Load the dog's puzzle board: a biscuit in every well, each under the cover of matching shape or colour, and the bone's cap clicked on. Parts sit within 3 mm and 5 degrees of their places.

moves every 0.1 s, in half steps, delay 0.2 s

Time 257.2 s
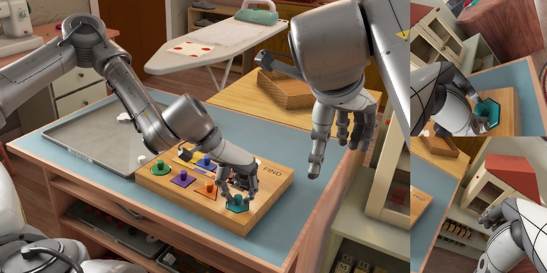C531 R552580372500600500571500570104t509490633i525612635m507613635r489613631e541558273 L522637414505600500401505509013t515469634i517428635m507453573r489455566e427564472

Lt499505500i500494500r500500502
Lt500499500i500497500
Lm500500501r500500501
hold
hold
L497500499
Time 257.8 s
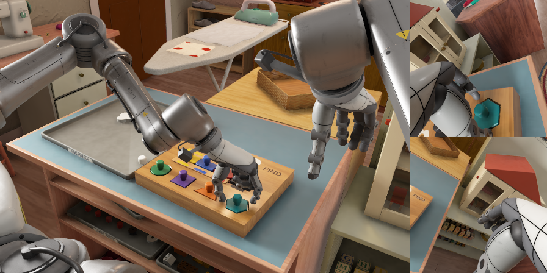C531 R552580372500600500571500570104t509490633i525612635m507613635r489613631e541558273 L522637414505600500401505509035t513484634i516414635m507453580r489456571e427564472

L497496499
L497492499
L497484499
L495474503500498500500
L487462517500494500500e480458498
L476456535500488500500
L459466561500480500500
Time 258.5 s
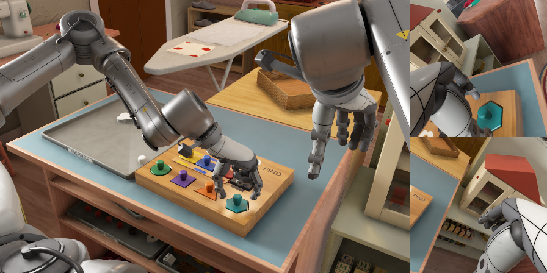C531 R552580372500600500571500570104t509490633i525612635m507613635r489613631e541558273 L522634414505600500400505508034t513484634i516414635m507453580r489456571e427561472

L445482584500474500500
L439494594500472500500e422490530
L439498594500472500500
L438500592501470502500
L438502592501470502500
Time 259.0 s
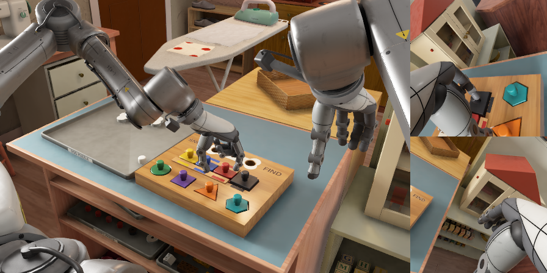C531 R552580372500600500571500570104t509490633i525612635m507613635r489613631e541558273 L511626432506600500401506489034t513484634i516414635m507453580r489456571e410555478

L438502592501470502500e426496516
L439502594501472502500e425492511
L439502594500472500500e428496508
L439502594500470500500
L438502592501470502500
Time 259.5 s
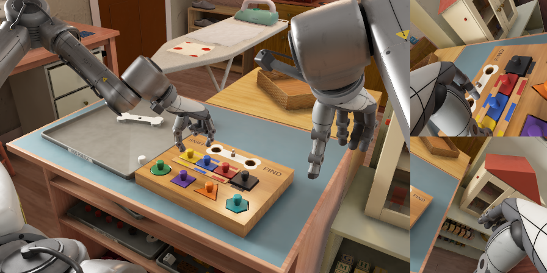C531 R552580372500600500571500570104t509490633i525612635m507613635r489613631e541558272 L495626457505600502407505463034t513484634i516414635m507453580r489456571e389555483

L438502592501470502500
L439500594503470501500
L439500594503470501500e447500497
L439502594500472500500e452498493
L440502591500472500500e456500493
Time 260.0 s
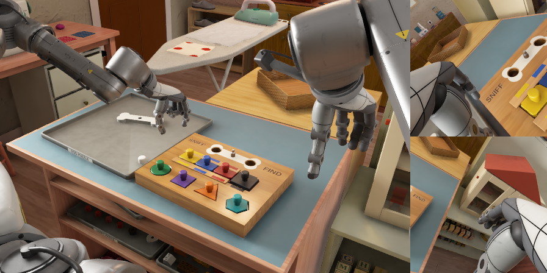C531 R552580372500600500571500570104t509490633i525612635m507613635r489613631e541558272 L477626485504600503423505437034t513484634i516414635m507453580r489456571e367557484

L439500594500470500500e459504494
L439500594501470502500e466504494
L440502591503470501500e472504496
L440506591503470501500e477506497
L442516590502472499500e483510498
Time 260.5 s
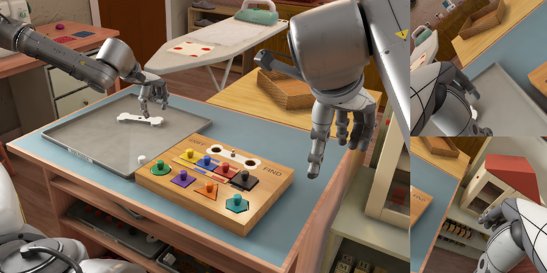C531 R552580372500600500571500570104t509490633i525612635m507613635r489613631e541558272 L462626508503600503441505420034t513484634i516414635m507453580r489456571e357558483

L444528586500472500500
L455540566501470502500
L470546543503470501500
L487542522503478501500
L494532506502486499500
